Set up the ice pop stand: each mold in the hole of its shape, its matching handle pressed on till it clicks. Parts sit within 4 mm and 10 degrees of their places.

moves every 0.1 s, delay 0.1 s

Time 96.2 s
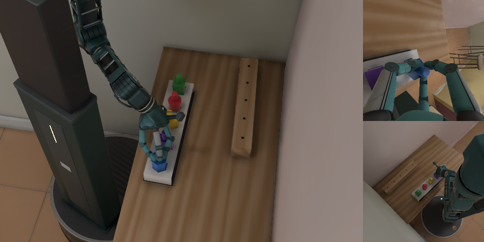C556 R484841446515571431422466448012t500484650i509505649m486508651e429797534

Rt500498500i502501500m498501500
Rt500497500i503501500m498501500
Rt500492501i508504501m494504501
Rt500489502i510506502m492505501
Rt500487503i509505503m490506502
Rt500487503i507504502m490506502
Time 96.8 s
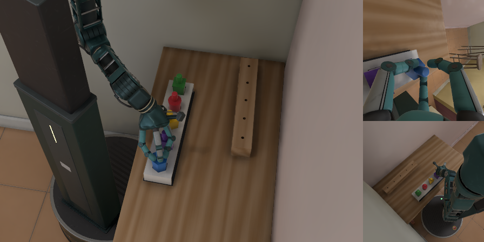C556 R484841446515570431422466448025t500479650i517510650m482510651e429797534

R500501501t500488503m491505502
R500493501t500489503m491505502
R500483501t500490503i505503501m491505502
R500468500t500490501i510506501m490506501
R500457500t500500499i506503501m498501500
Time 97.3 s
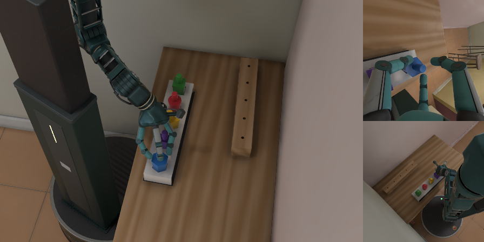C556 R484836446515571431422466448048t500465653i524514652m471517653e429798534

R500454500t500497499i508505500m496502500
R500457499t500496500i507504500m496502500
R500468499t500495500
R500480499
R500491500
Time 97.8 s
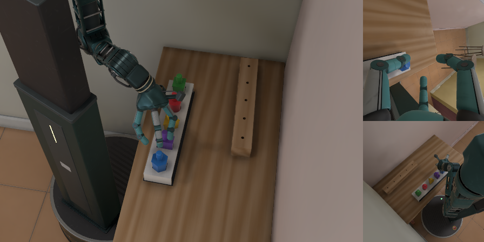C556 R484816446515571431422466448065t500459653i535520653m465520653e432798528

hold
hold
R500500500
hold
hold
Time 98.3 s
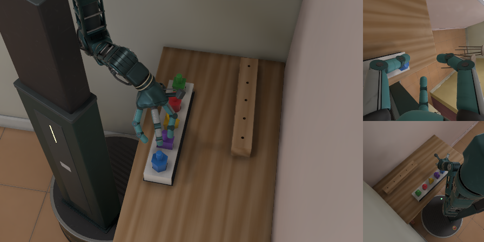C556 R484814446515571431422466448066t500458653i536521653m464521653e433799527

hold
hold
hold
hold
hold
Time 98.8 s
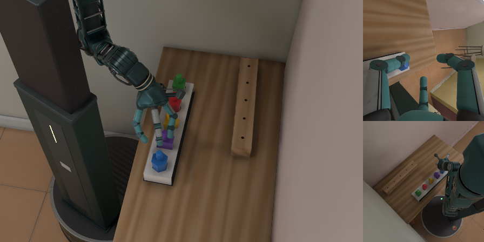C556 R484814446515571431422466448066t500458653i536521653m464521653e433799527

done
